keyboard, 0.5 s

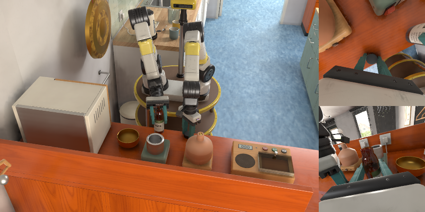R 5 975 1174, 8 14 -99, -100 0 -8, 47. L 144 1054 1170, 0 100 0, -58 0 81, 37. Camera 1070, 0 60 80, 100 -1 0

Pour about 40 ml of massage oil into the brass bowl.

R> a11 r23 w6 x10 L> w1 z23
